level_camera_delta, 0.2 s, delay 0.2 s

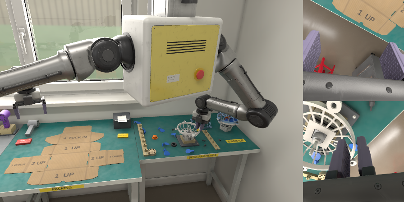R 312 650 1063, 0 100 0, 81 0 -58, 15. L -523 441 813, 0 100 0, 87 0 49, 94. Base. Camera 1540, 1 41 91, 100 -3 0

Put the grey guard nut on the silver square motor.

R463483496502515496535 L500500500 B500500500
